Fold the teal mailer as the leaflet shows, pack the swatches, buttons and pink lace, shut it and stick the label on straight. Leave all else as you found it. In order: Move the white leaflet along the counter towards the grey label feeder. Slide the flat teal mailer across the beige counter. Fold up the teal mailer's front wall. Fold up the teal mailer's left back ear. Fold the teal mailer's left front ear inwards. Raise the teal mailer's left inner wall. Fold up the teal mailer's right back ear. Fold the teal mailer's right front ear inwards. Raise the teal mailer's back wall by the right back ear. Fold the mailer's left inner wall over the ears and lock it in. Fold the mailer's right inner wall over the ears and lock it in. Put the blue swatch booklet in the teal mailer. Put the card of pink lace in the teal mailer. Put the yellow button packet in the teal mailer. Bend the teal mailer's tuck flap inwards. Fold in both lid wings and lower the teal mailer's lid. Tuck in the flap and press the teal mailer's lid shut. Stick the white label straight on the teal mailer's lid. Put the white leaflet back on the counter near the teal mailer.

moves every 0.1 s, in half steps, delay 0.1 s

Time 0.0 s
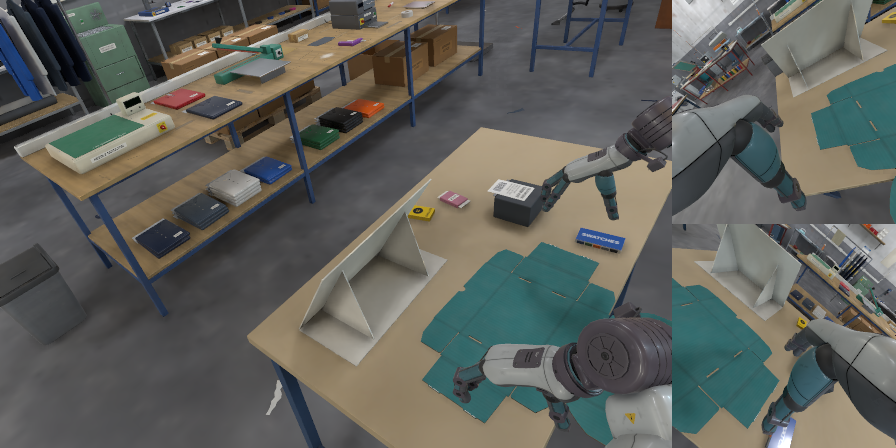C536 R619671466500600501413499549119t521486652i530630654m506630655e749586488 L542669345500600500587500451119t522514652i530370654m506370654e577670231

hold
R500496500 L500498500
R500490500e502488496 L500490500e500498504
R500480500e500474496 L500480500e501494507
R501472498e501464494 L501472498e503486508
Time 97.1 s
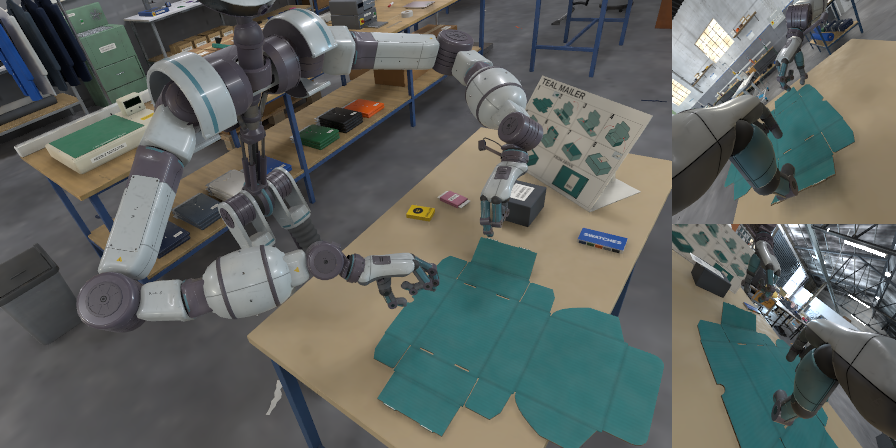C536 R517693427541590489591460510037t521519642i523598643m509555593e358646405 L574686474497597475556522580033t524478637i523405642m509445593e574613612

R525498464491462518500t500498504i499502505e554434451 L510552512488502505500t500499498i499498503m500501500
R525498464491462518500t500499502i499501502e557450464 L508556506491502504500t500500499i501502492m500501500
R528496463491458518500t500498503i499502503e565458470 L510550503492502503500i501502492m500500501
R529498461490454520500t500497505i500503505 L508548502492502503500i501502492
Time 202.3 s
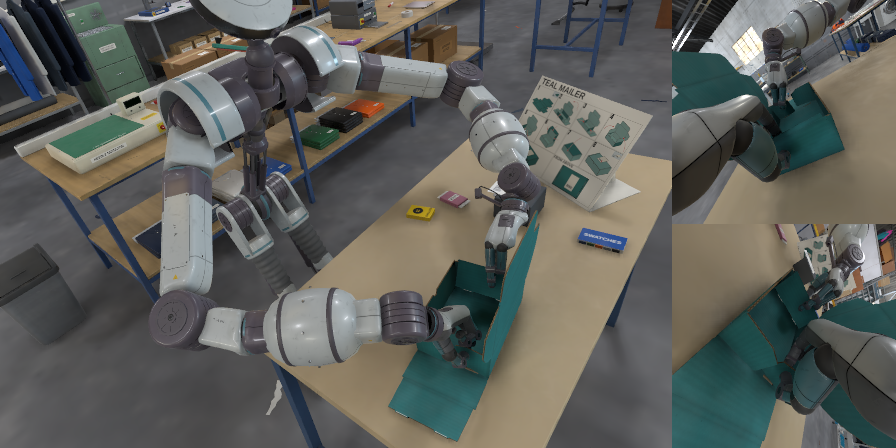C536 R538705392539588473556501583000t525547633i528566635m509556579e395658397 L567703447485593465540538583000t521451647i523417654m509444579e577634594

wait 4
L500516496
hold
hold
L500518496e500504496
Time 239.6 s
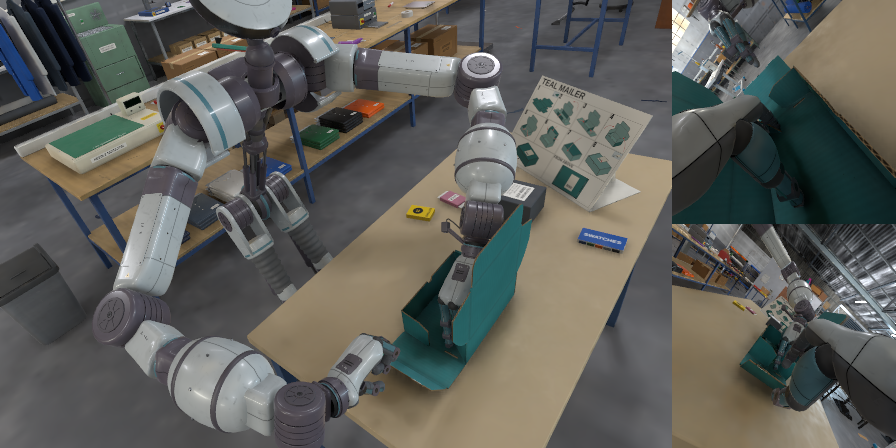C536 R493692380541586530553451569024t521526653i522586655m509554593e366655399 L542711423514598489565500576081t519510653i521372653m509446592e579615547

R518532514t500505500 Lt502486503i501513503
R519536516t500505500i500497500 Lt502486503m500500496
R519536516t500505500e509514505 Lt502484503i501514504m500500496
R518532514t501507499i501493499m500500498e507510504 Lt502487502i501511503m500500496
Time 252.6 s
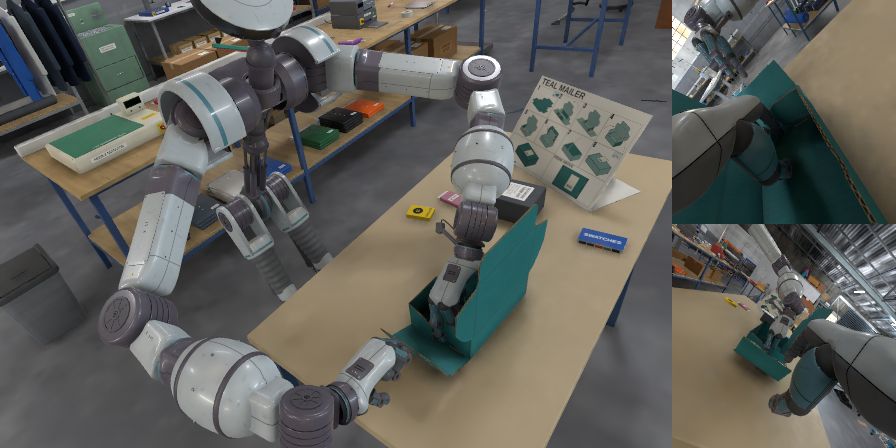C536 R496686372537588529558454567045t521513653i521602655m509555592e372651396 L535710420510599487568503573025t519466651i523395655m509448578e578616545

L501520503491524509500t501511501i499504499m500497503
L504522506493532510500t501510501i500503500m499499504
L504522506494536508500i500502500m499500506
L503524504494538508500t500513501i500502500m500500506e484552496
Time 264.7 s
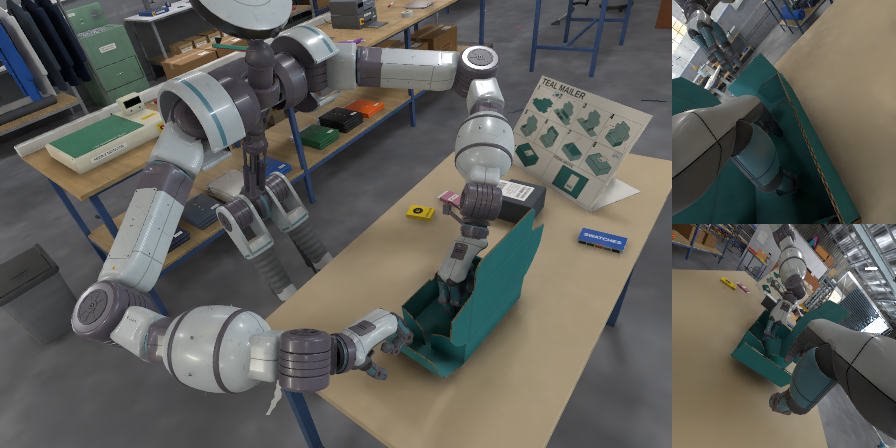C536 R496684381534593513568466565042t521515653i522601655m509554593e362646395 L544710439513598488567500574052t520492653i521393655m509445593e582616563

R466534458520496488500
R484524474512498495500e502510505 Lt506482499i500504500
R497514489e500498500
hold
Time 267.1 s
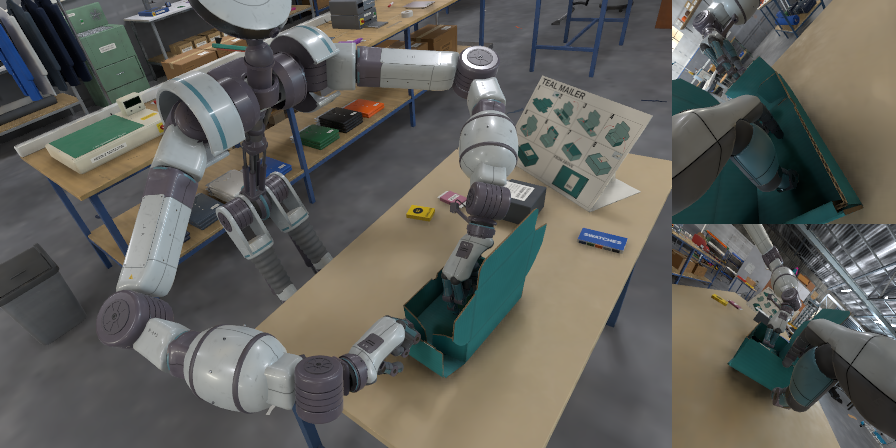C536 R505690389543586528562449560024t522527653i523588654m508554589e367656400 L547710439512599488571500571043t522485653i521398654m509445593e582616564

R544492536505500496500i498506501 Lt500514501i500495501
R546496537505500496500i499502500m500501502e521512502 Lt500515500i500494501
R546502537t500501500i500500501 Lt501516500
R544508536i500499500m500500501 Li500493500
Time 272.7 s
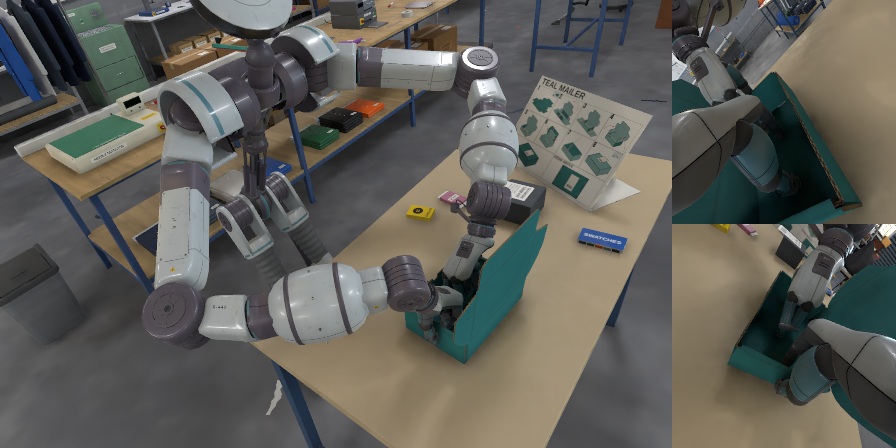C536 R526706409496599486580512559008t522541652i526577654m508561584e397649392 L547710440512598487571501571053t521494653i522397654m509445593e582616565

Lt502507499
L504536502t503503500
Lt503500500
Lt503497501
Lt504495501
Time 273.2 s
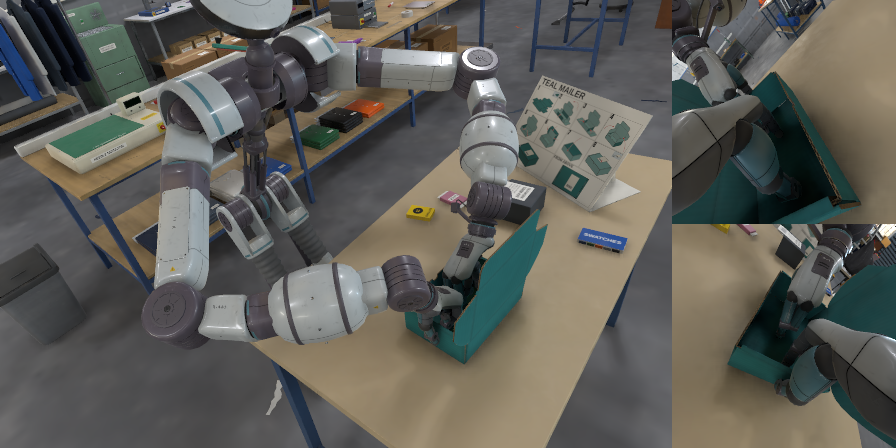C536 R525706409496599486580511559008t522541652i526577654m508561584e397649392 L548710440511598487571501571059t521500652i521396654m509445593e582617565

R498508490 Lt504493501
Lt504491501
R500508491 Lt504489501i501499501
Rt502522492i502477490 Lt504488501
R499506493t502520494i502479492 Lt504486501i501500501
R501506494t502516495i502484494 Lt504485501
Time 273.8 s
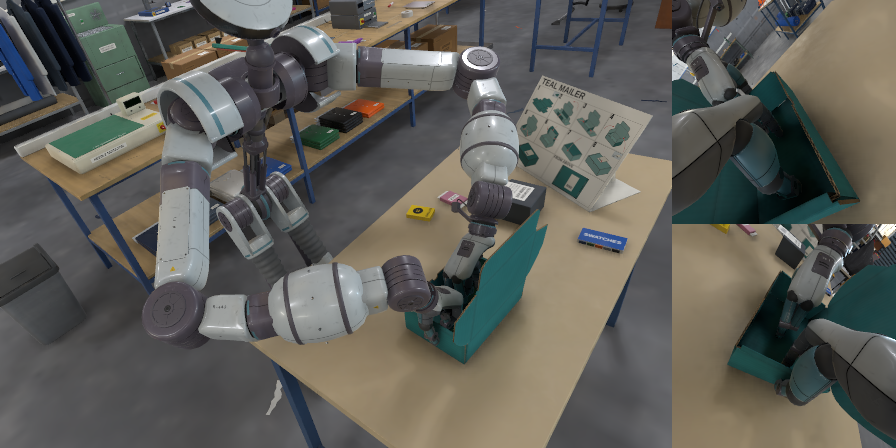C536 R526706409496599486580511559008t522540652i524576654m508560584e397649392 L548710440512598487571501571058t521497653i521394655m509445593e582617565

Rt502511497i502489496 Lt504483501i501501501
R501502494505502496500t501508498i500492497 Lt504482500i501502500
R500494491508500493500t501505499i500495498 Lt504480500
R498486490512500490500t501510497i501491497 Lt504479500i500503500
R497476487514500487500t502515496i502487496m500498498 Lt504478500i500505501
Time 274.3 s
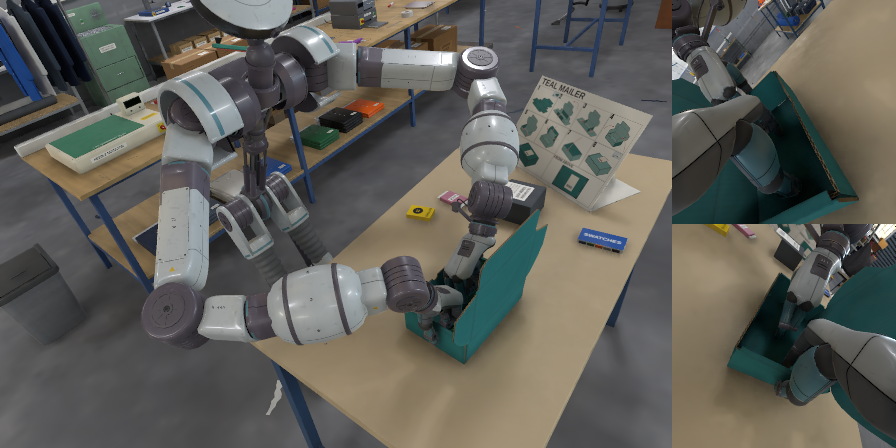C536 R526705409498599488580509559009t522538653i524576653m508559583e397649393 L548710440512598487571501571057t521496653i522392655m509445593e582616565

R497474489514500485500t502516495i502486495 Lt504480500i500506501
R497486492521498481500t502517495i502485495m500499498
R499500493525498477500t502514496i502488496m500499498 Li501505500
R497508492526498475500t502513496i502491497m500499498 Lt505493500i501506500
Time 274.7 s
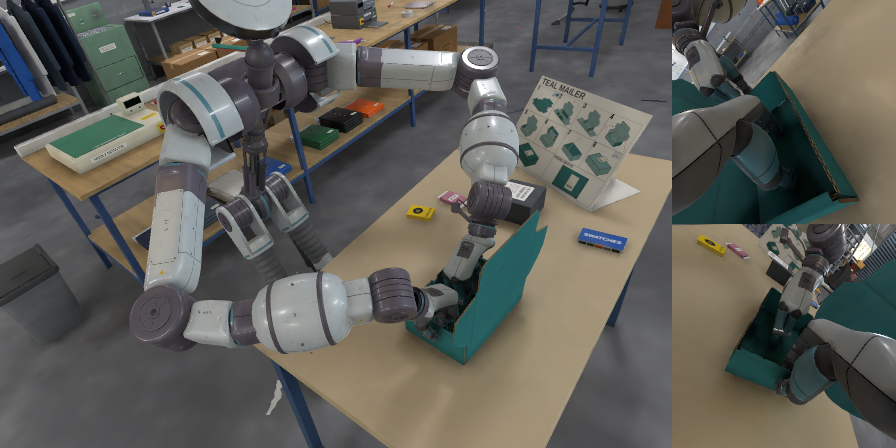C536 R525701408509600499580493560003t522542652i524572652m508557581e390651393 L548710439512598487571500571041t520481653i521394655m509445593e582616565

R497510492524498474500t501511497i501492498 Lt506497500
R497512492523498478500t501509498i500494499m500499499e472530519 Lt506500501
R499516493518498482500t501507499i500495499e483526516 Lt507501501i502505500
R505522496512500490500t501504499i500495498 Lt506503501i502505500
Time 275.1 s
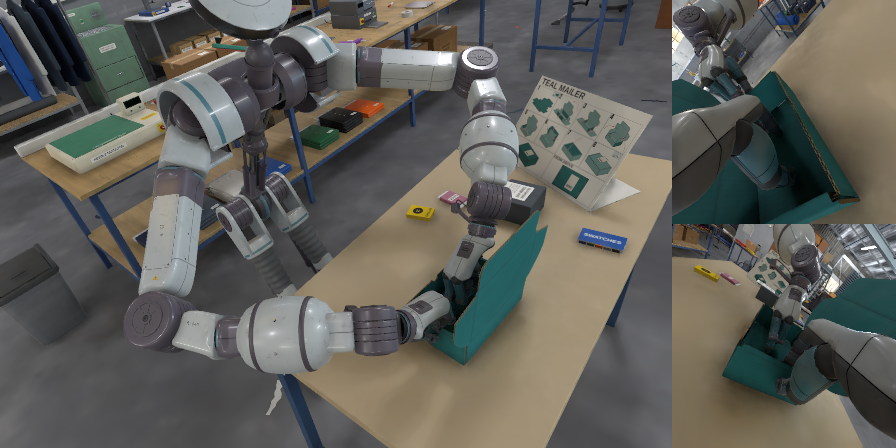C536 R524701407529594518575466557002t522543652i524574654m509556579e381658398 L548710439512598487571500571038t520479653i521395655m509445593e582616565

R505530498t501500500i500497499 Lt506505501i502505500
R507536499t501497501i500499500 Lt505506501
R507538499t501500501i501496499 Lt505507501
R504536500t500505499 Lt505509501
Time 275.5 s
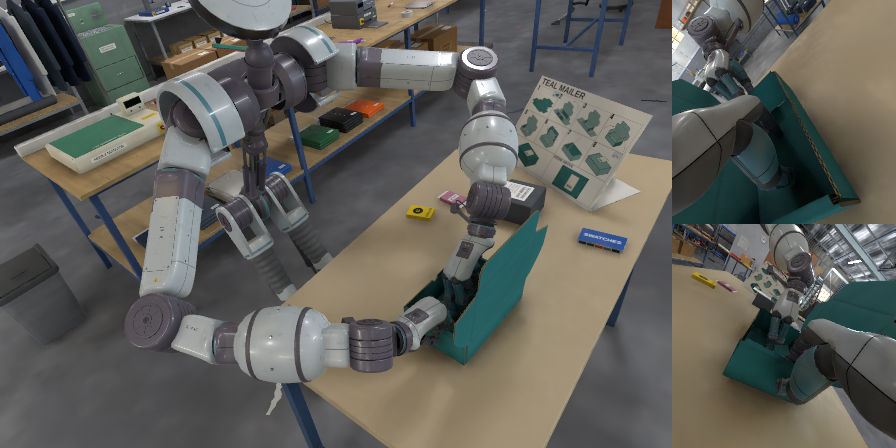C536 R524704407532592522573462556004t522541652i524577654m509556578e381660399 L548710439513598487571500571039t520480653i521396655m509445593e582616564

R503542499t500509497i501492497m500500502 Lt505510501
Rt501514496i502488496 Lt505512501i502504500
R504538500t502518494i503483494 Lt506513501i503503500
R504532500t502526490i504476490 Lt506514500
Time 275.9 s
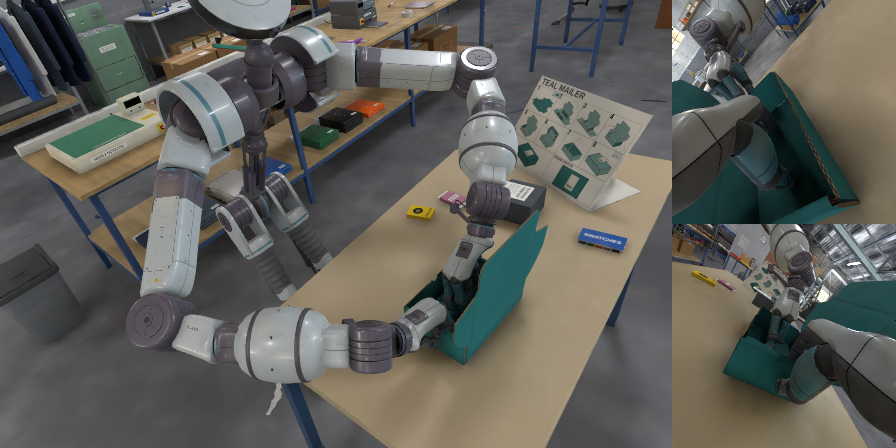C536 R524704407533592521573461556004t522542652i524575653m509557578e381661400 L547710439513598487571501571039t519480653i521397654m509445593e582616564

R504526500t503526490m500498501 Lt505515500
R504518500t503526490i504477491 Lt505516501i502501501
R504512500m500498500 Lt505517501i502500501
R504506500
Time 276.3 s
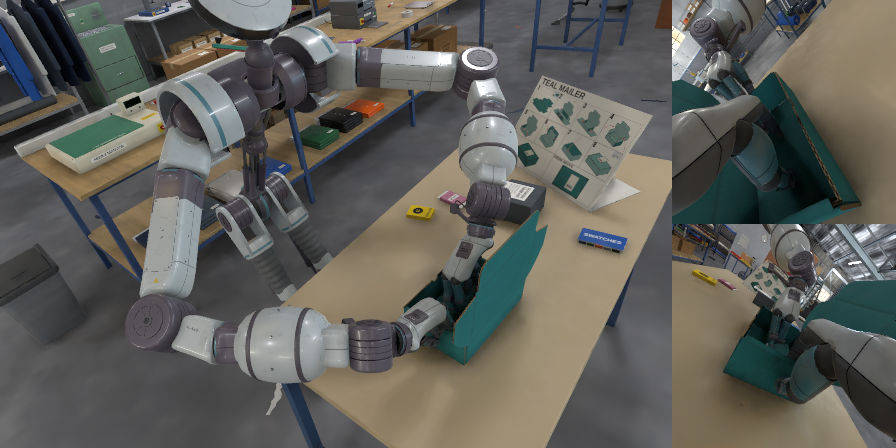C536 R524704407532592520573462556001t522543652i524572653m508558579e381661399 L547710439512598487571501571040t519482652i522399654m509445593e582617564

R504504500 Lt504518500i501499500
R504502500 Lt504517499i501498500
Lt504516499
Li501498501
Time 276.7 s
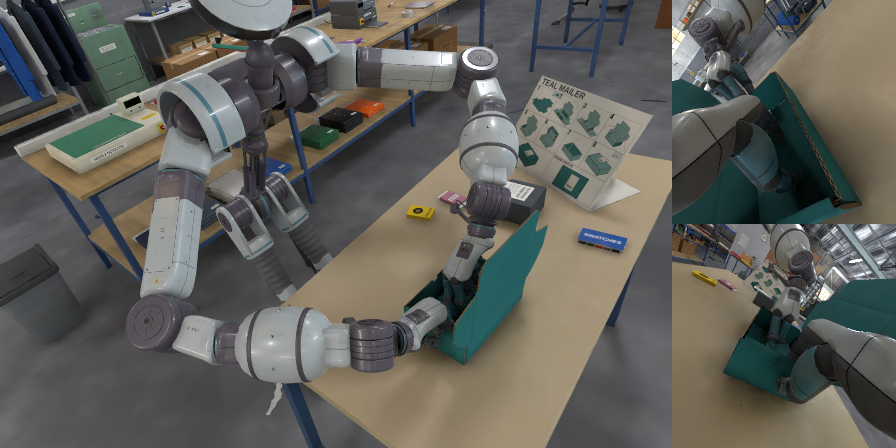C536 R524704407531593521574463556001t522543652i524572653m508557579e381660399 L547710439512598487571501571048t520489653i522398654m509445593e582617565

Lt504511500i500498501
R504506500t503524491i504481492 Lt504508501i500497501
R504514500503498499500t502520493i503484494 Lt504504500
R504522500504498497500t502518494i502486495 Lt504501500
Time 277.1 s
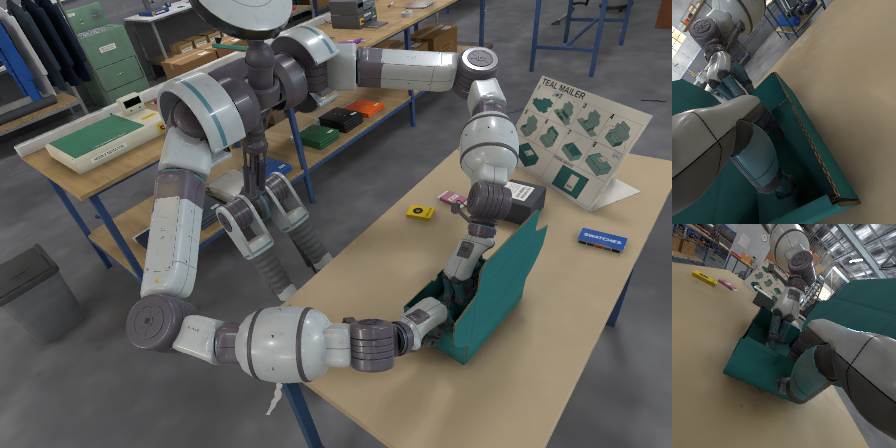C536 R524704407531593521574463556001t522543652i525572653m508556579e381660399 L548710439511598487571501571054t520495653i522397655m509445593e582617565

R503530499505500498500t501516495i501488495 Lt504499500i501497500
R503538499t501515495 Lt504497501
R504544500504500500500t501514496i502489496 Lt504495501
R504548500504500502500i502490496 Lt505494501
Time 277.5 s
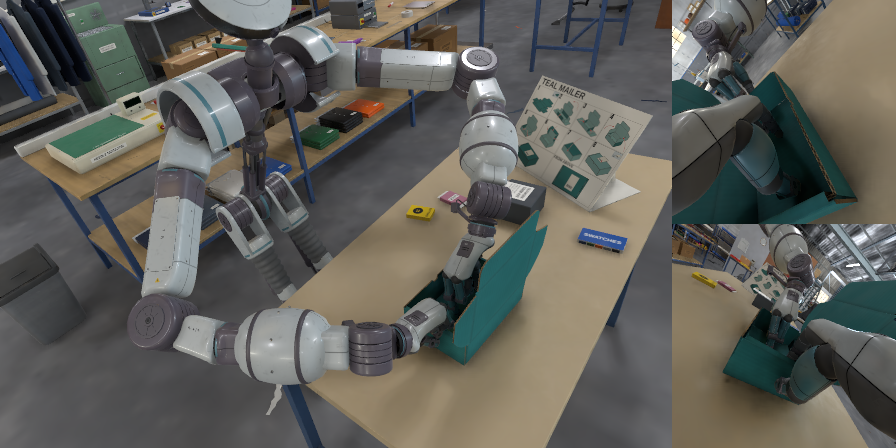C536 R524704407534592522572460556001t522543652i524572653m508557579e381662400 L548710440512598487570501571055t520496653i521395655m509445593e582617565

R504548500498500508500t501513496e506502501 Lt505493501
R504548500495500513500i501491497e509494496 Lt505492501
R504546500495500513500e512496495 Lt505491501
R504546500495500513500 Lt505489501i502500500
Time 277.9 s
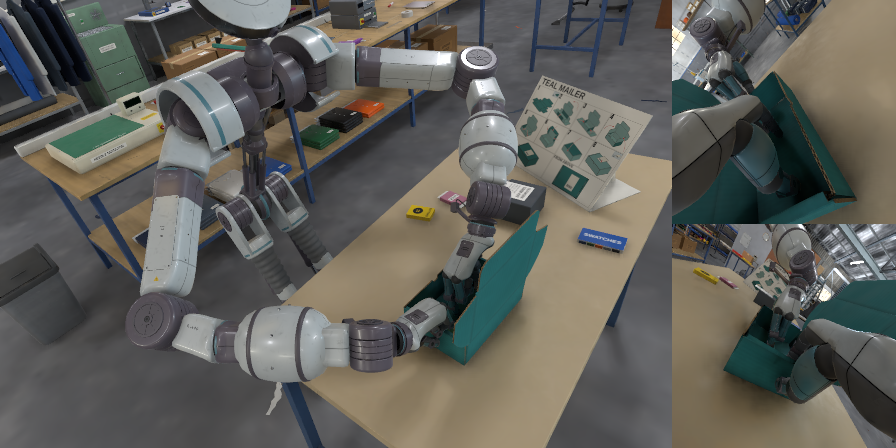C536 R524705406531593518573464557000t522545651i525570652m508558579e382660399 L548710440512598487570501571055t520495653i521394655m509445593e582617565

R504542500495502513500t500510497 Lt505488500
R504542500494502515500 Lt506487500i503501500
R504542500493500514500 Lt506487501i503502501
R503542499494500512500 Lt506486501i503503501
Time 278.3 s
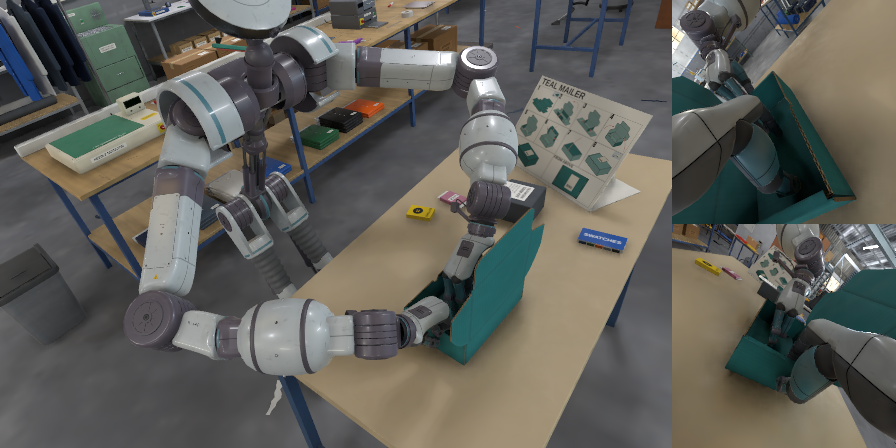C536 R524705406525596512576473559000t522546651i525571653m508558578e383657397 L548710440513598487570500571054t520494653i521393654m509445593e582616565

R501542498495502513500 Lt505485501i502504501
R501542498495502513500i501492497 Lt505484500
Lt505483500i502505501
R499542497500500504500 Li502506501
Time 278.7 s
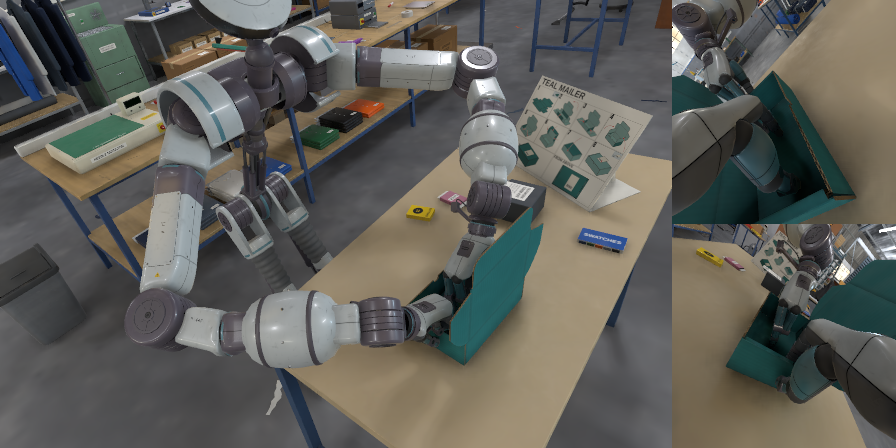C536 R524705406518598506578482559000t522546651i525571653m509557577e386654395 L548710440513598487570500571054t521493653i521393654m509445593e582616565

Lt505482500
Rt500508498 Lt505481499i502507500
R499538497 Lt506480499i502508500
R501528498 Lt506480499
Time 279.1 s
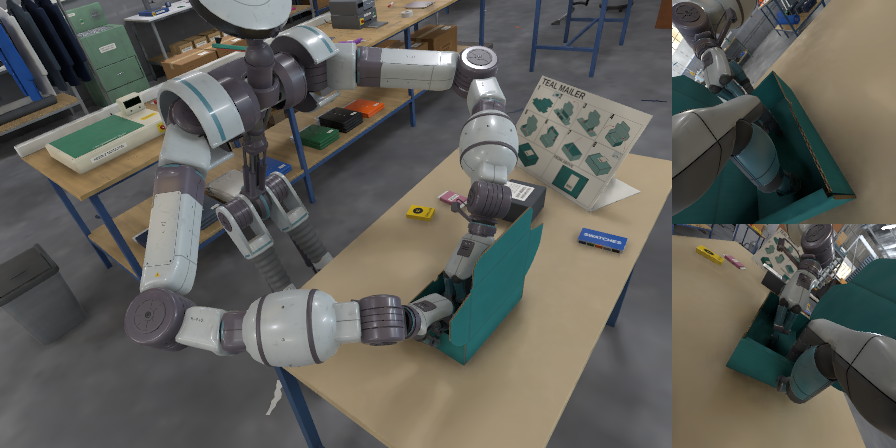C536 R524705406518598505579482559000t523546651i524571653m509557577e385654395 L548710440513598487570500571052t521491653i521393655m509445593e582616565

R503516499 Li502508500
R504504500t501509498i502491497 Lt505483500i502508500
R504496500501502503500 Li502508500
R506492501499502502500t501508498i501493498 Lt504487500i502508500
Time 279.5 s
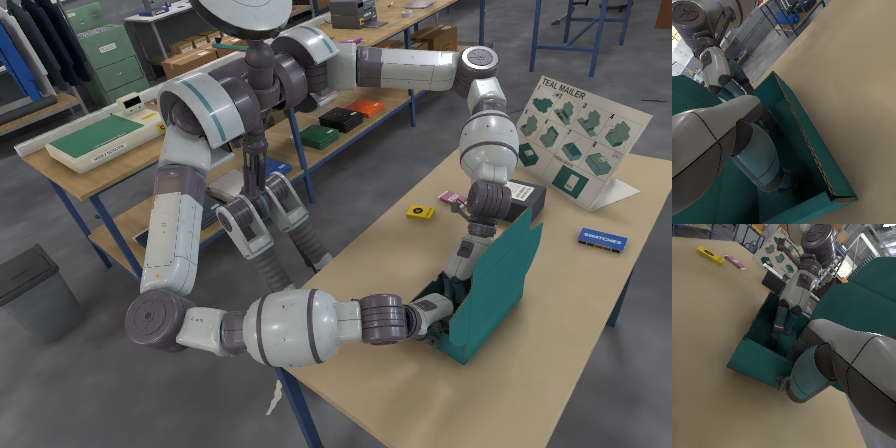C536 R524705406516598506579483559000t522546651i525571653m509556578e386654395 L548710440513598488570500571044t523484653i522395654m509445593e582616564

R506488501498500504500t500506499i500496499 Lt503490500
R506486501498500504500t501502499i500499500 Lt502493500
R506488501498500504500t500502499i500501500 Lt503496501i501505501
R504492500498500504500 Lt502499501i500504501
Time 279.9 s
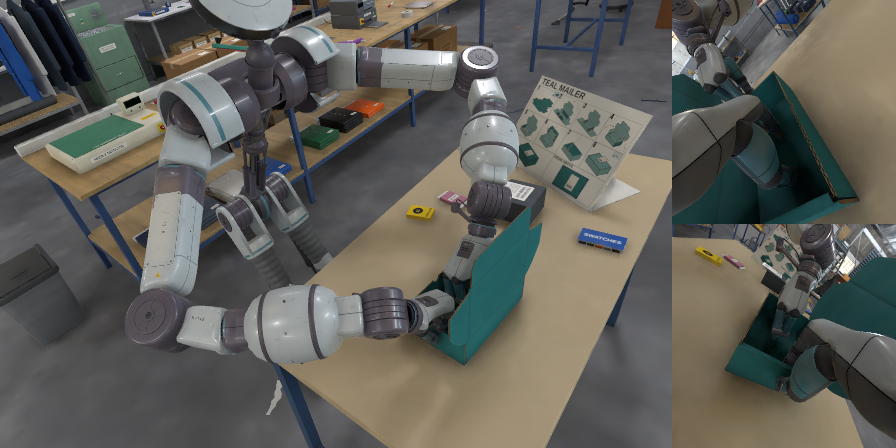C536 R524702407515599504580485559000t521544653i525571653m509556579e387653394 L548710440513598488570500571036t524479653i523399654m509445593e582616564

R504492500496500503500t501504499i500499500e504486493 Lt502501501i500503501
R504486500498500504500t501504499i500501500 Lt502503500i500502500
R505472498498500504500t501502499i500503500 Lt502504500i501500500
R505446498498502504500t501498499i499506500 Lt502506501i500499500
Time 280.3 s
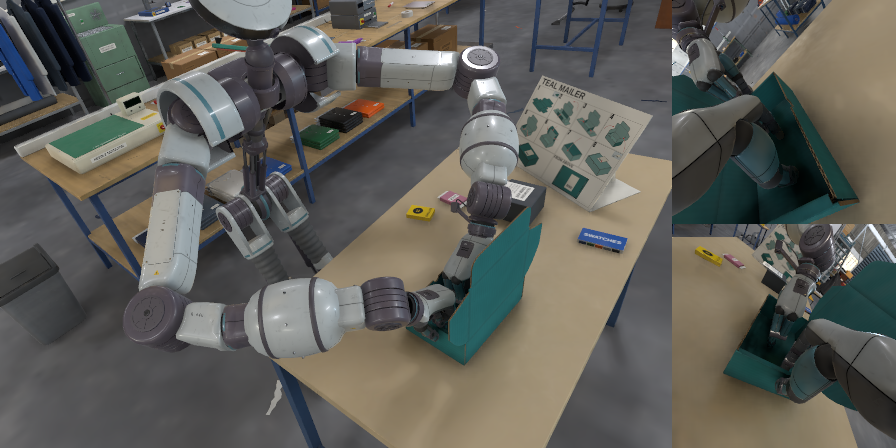C536 R524698407512599502580489559001t521542652i525571653m509556579e388649392 L548710439512598488571500571037t523480653i522401655m509445593e582616564

R496426495497504505500t500500499i499503501m500499502 L504530505t502507501i500498500
R471426487495508506500t500496500i499505501m500500502 L504506506t502508501i500497500
R444440478495512504500t500494501i499505501m500501505 L503474504t502511501i500496500
R423454474495516504500t500490501i499509500m500499505e417452491 L502432501t501510500e507466517
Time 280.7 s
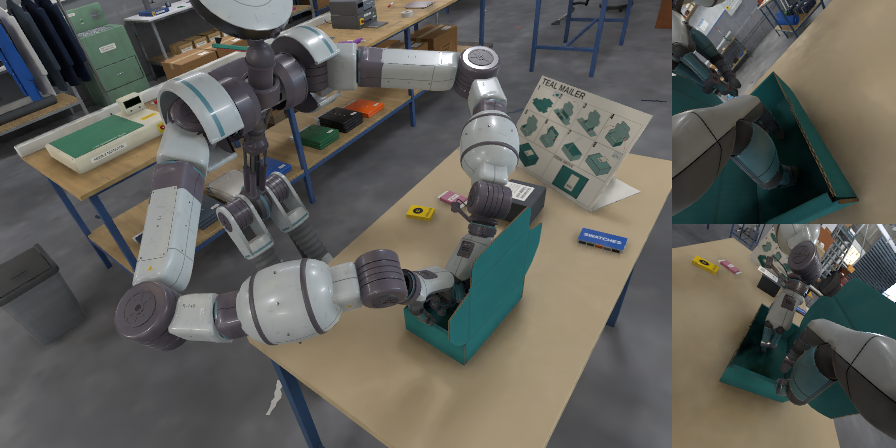C536 R522684406510600499582493557004t522541652i524576654m509555580e386643390 L548710440512599488571500571040t524482653i522399655m509445593e582616565

R411464472495518504500t500495501i499505501m500496507e407448497 L501400503t497503500e509446518
R406470472496520503500t500494501i499506501m500499508 L503396513500498500500t497499500e507446526
R407474470498520504500 L514410525502494501500t497498500e507454539
R412474470497520505500t500494500i499506500m500502504 L536436548503488504500e506464564
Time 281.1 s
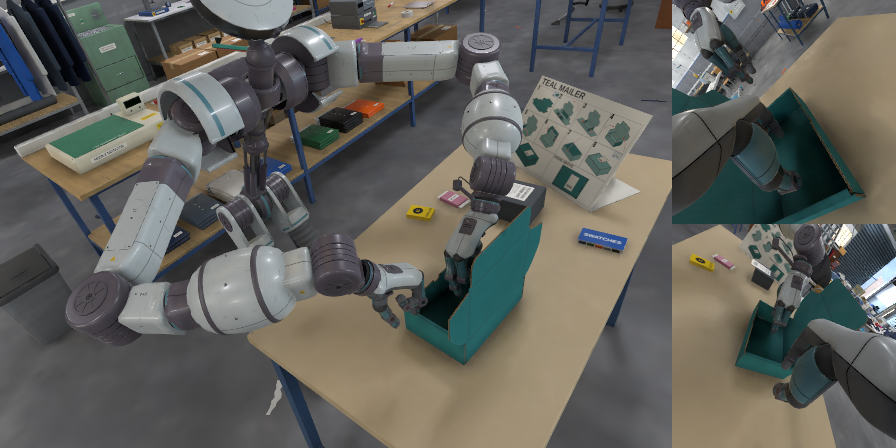C536 R503675400508600494589496545016t522533653i523585655m509553588e366633389 L549691441511598487570501571049t523490654i522396655m509445593e584606570

R422476473495518504500t500499500i500501500m500500503 L553458568503482504500i499499500e502474584
R439480480496514503500t500496500i500503500m500500502 L559472582503480504500e496482595
R457486487498510504500t500494500i499505499 L560476585503480504500i500499500e492486595
R479496494t500491500i499509499 L559482582503480504500e489486591
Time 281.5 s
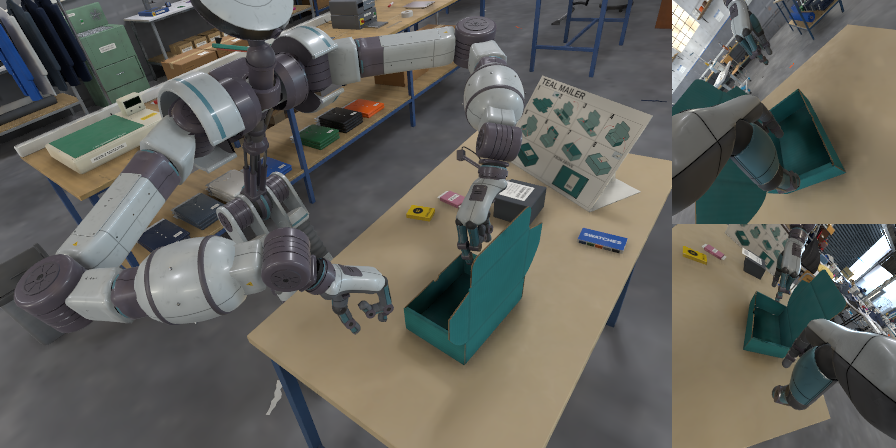C536 R486669394505599490595499533022t521529653i522589655m509554593e348622392 L559679455511599489561501579048t521489654i521396655m509445593e584599587

Rt500489500i499511500 L558482579503480504500e486488589
Rt500489500i500511500 L560482580504480505500e481492589
Rt500490500i500509500 L562480581503480504500e478490583
Ri500504500 L561480583503480504500
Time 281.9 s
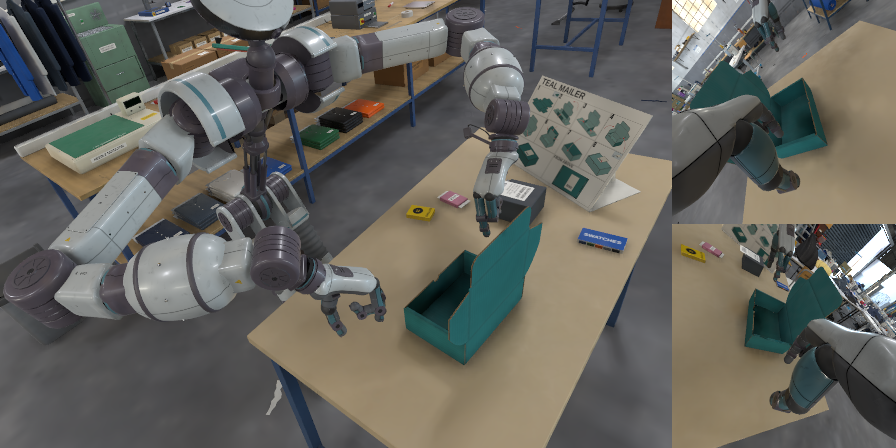C536 R483668393503599490595500531043t521515653i521603655m509554593e345620393 L573674475510599493547502588048t521489654i522395655m509445593e580596613

L553480577504482502500t500501500i500499500
L541484559504484502500
L529492540504490502500
L516498517502496501500
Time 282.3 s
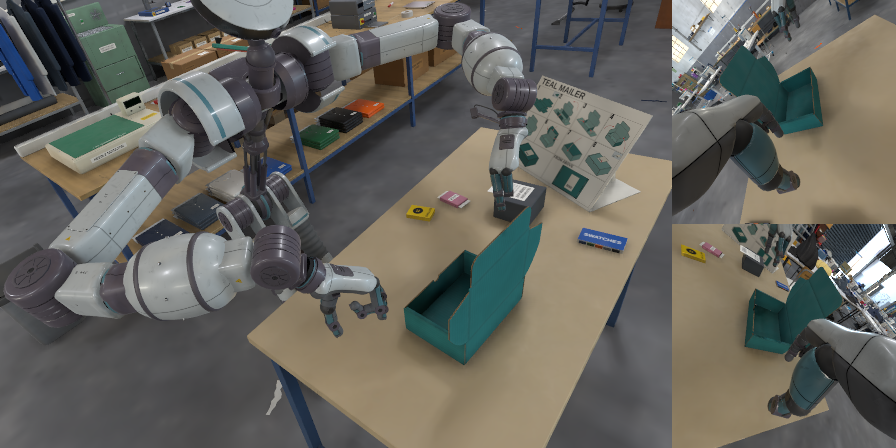C536 R483668393503599490595500531049t521511653i521605655m509554593e346620393 L583670489509599495536501593049t521489654i522395655m509445593e575596624

hold
hold
hold
hold
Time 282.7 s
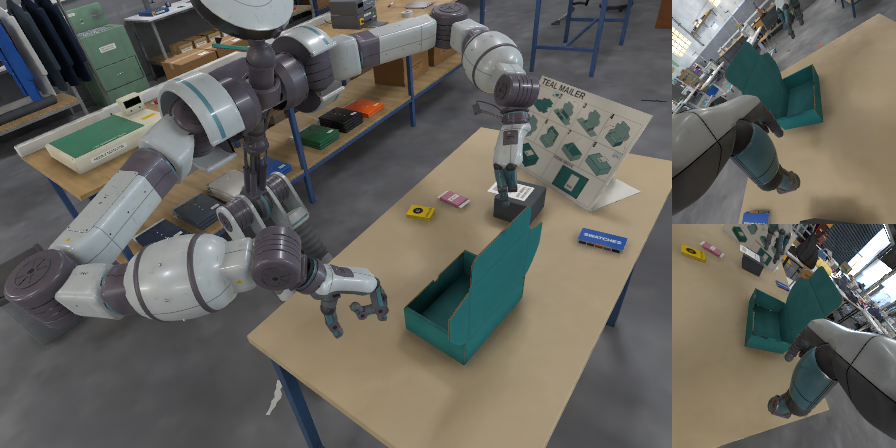C536 R483668393503599490595500531049t521511653i521605655m509554593e346620393 L585669492508600496534501594049t521489654i522395655m509445593e575596626

hold
R499500502 L499502502
R498500504 L499500502
L499500502
hold
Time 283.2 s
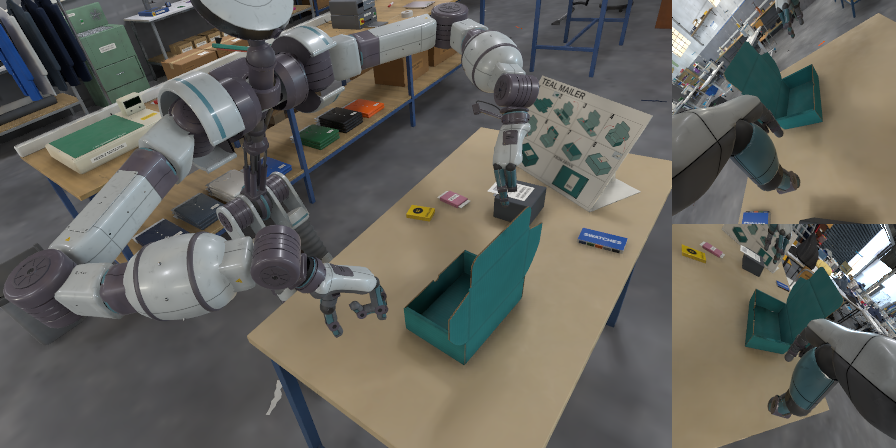C536 R483668393503599490595500531049t521511653i521605655m509554593e345620393 L585669492508600496534501594049t521489654i522395655m509445593e575596626

hold
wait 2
Lt500504500i501494501m499499508
Lt500513500i504490501m498488536
Lt500519499i506481499m497454556
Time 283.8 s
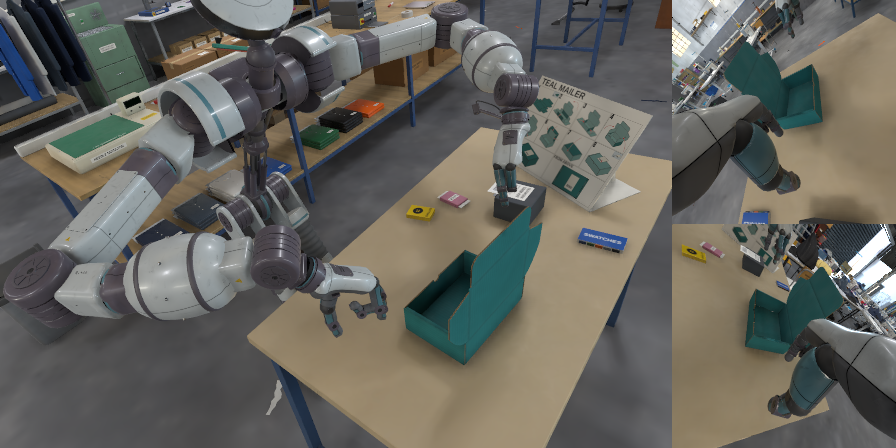C536 R483668393503599490595500531049t521511653i521605655m509554593e345620393 L585669492508600496534501594058t521494654i523388656m508445607e574596626

Lt501515499i507482498m498429548
Lt500512498m499438523
Lm500468504
Lt500504499m500489499
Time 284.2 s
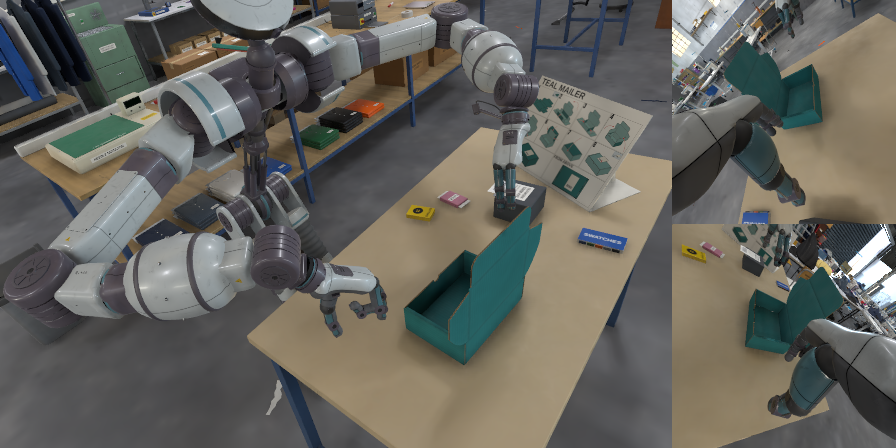C536 R483668393503599490595500531049t521511653i521605655m509554593e345620393 L585669492508600496534501594119t521512652i530370654m506373655e574596626

hold
Lm500498500
hold
Rt500498500i500502500m500500502
Rt500492501i502509501m499502518
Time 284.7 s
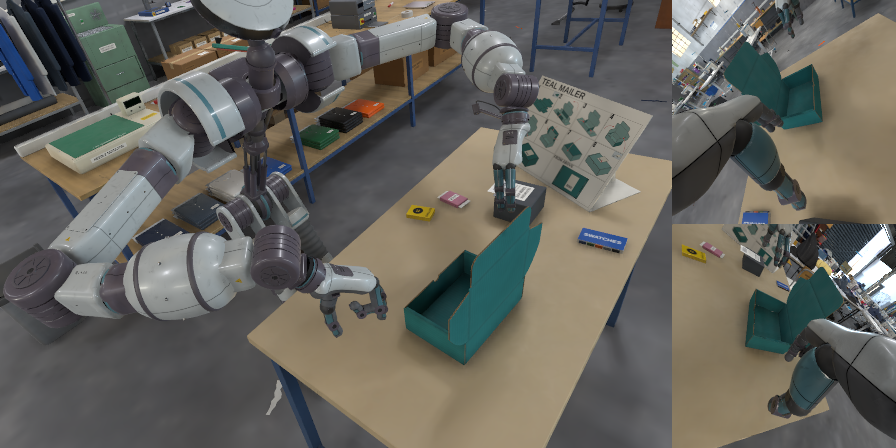C536 R483668393503599490595500531049t521511653i521605655m509554593e345620393 L585669492508600496534501594119t521514652i530370654m506370654e574596626

Rt500484500i505514501m498524546
Rt500481499i507520499m497552555
Rt500484498i506512499m498563539
Ri504509498m500546514
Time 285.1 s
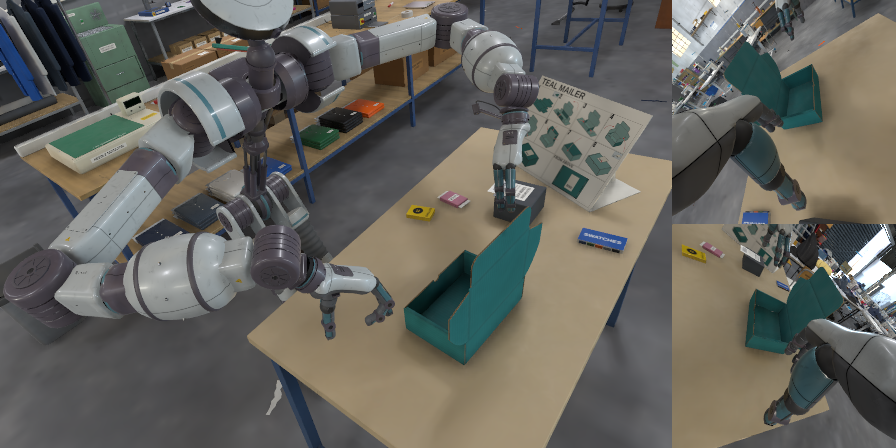C536 R483668393503599490595500531094t521492653i527625655m506589648e345620393 L585669492508600496534501594119t521514652i530370654m506370655e574596626

Rm500525501
Rm500514500
hold
Lt500495501i500501500m500501500
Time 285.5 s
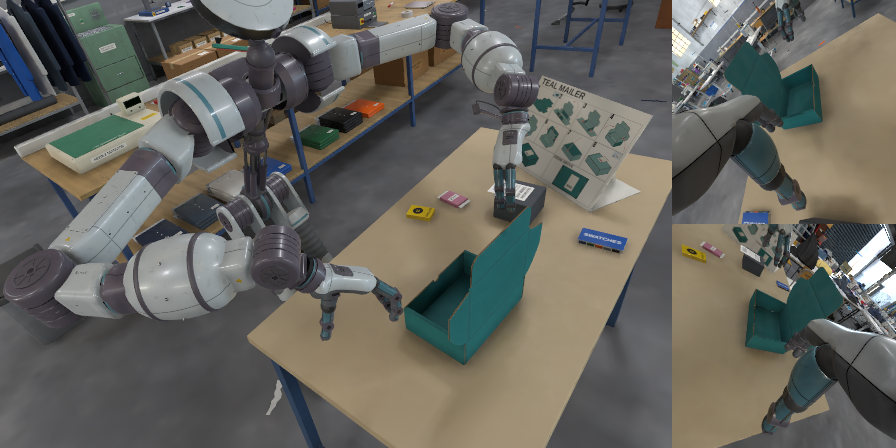C536 R483668393503599490595500531119t521486652i530630653m506629655e345620393 L585669492508600496534501594119t521514652i530370654m506370655e574596626

L499514488t500491501i500504501m500504500
Rm500501500 L499532470t500490501i500507501m500508500e513502471
L521544464500502500500t500490501i500509501m500510500e517506457
L553542467499506497500t500491500i500510500m500511500e517512455
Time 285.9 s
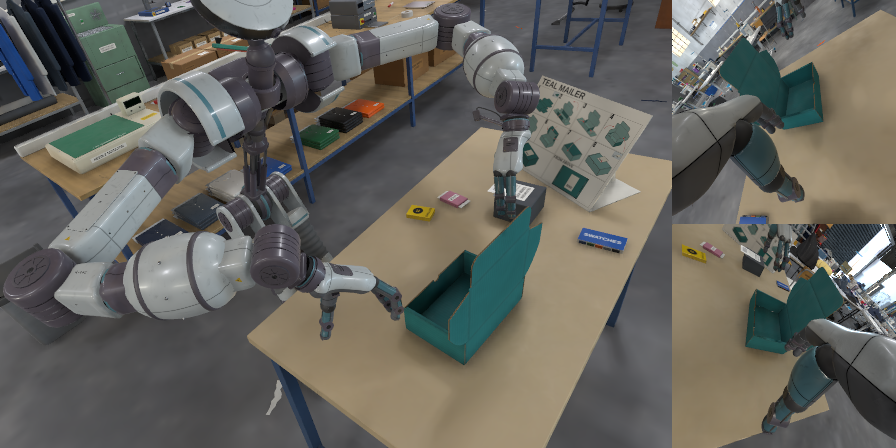C536 R483668393503599490595500531119t521486652i530630653m506630655e345620393 L585674488508600496534501594107t522504653i530377655m506376654e576597623

L577534481497508496500t500490500i500510500m500511500
L592518496496510495500t500495500i500510500m500511500
L598510506497512496500t500495500i500509500m500510500
L600508506498514495500t500495500i500504500m500505500
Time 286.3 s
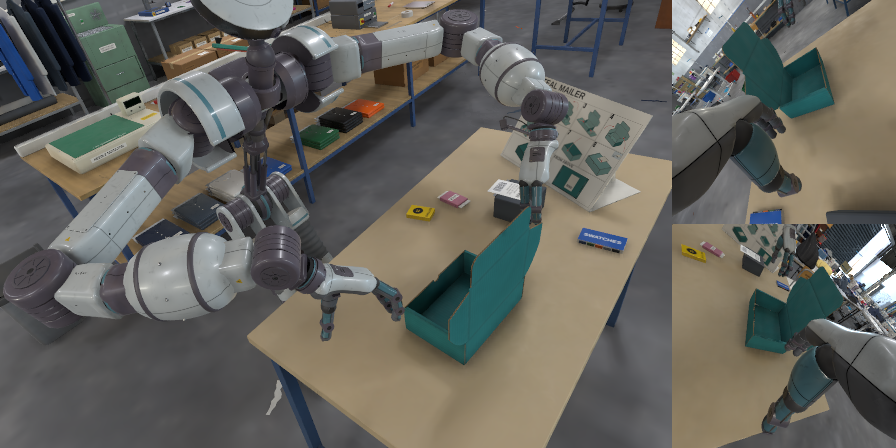C536 R483668393503599490595500531119t521486652i530630653m506630655e345620393 L603680485510599494541502591084t522494653i530390655m506390654e579600615

R500500500 L599510504498514495500i500503500m500503500e510512463
L600510502498512495500e511510456
L602508503498512495500t499501500i500499500e511514452
L601508505498512495500t499500500i500499500e510516445
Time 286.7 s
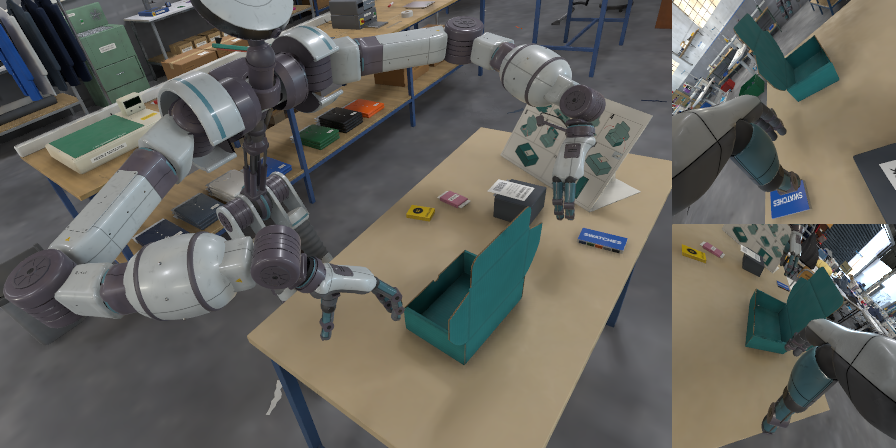C536 R483668393503599490595500531119t521486652i530630653m506630655e345620393 L625682486512599491550502587076t522490653i530394655m506394654e581604607

L599510504498512495500t500495500i500503500m500502500e510518437
L597508503496512494500t500499500i500501500m500501500e510516429
L582510502498510495500t500501500i500501500
L561504500500506496500t500502500
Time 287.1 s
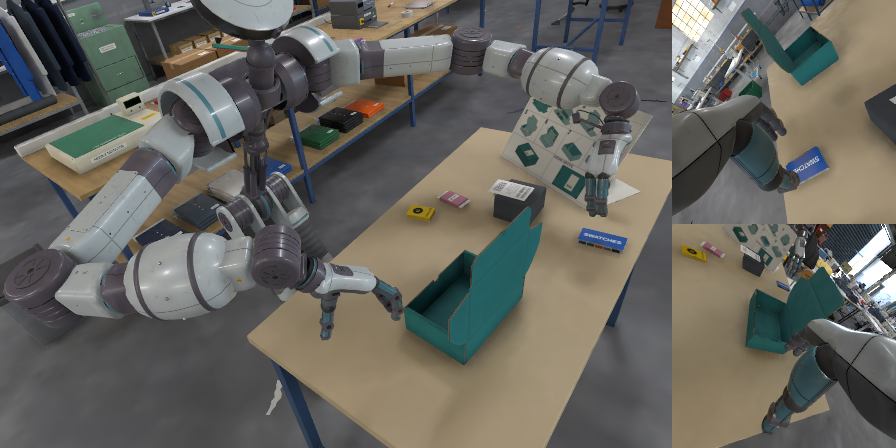C536 R483668393503599490595500531119t521486652i530630653m506630655e345620393 L649684487514598487559503581073t521488653i530395655m506395655e583609589

L533506501502504496500
hold
L502498501
hold
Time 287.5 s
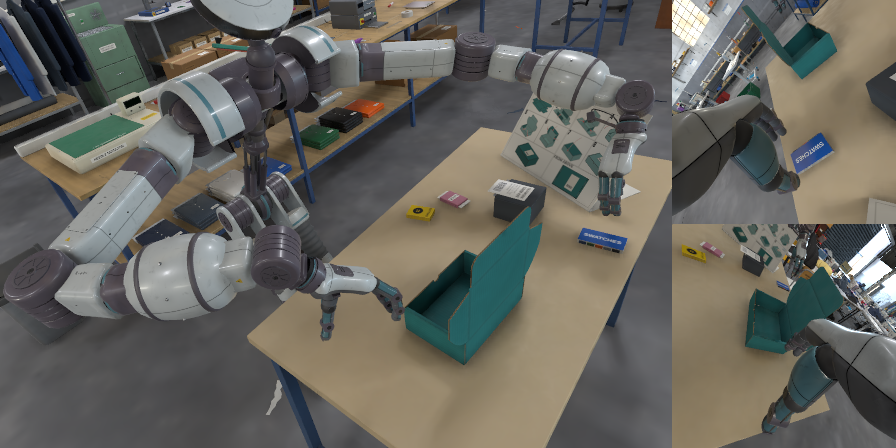C536 R483668393503599490595500531119t521486652i530630653m506630655e345620393 L653684487514598487561502580074t521489653i530395655m506395655e584610584

hold
hold
L501500498
L501498498
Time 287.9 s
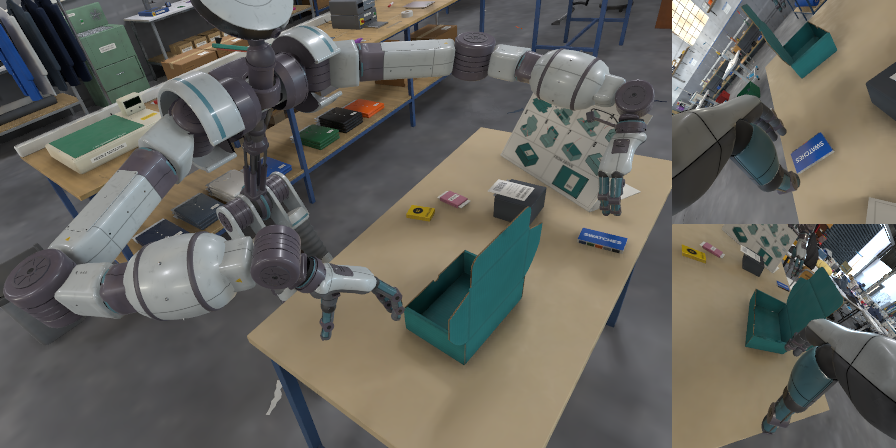C536 R483668393503599490595500531119t521486652i530630653m506630655e345620393 L653684487515598487560501580074t521489653i530395655m506395655e584610584

L501498498
hold
hold
L491522495t500501500m500499500
L483544489i500499500
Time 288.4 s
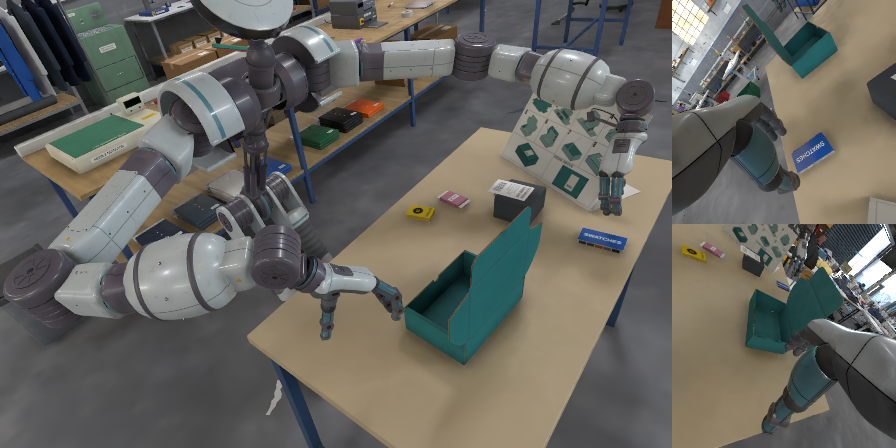C536 R483668393503599490595500531119t521486652i530630653m506630655e345620393 L653684487515598487560501580074t521489653i530395655m506395655e584610584

L476562485m500499500
L473568482t500501500m500499500e494524499
L476560485
L484542492
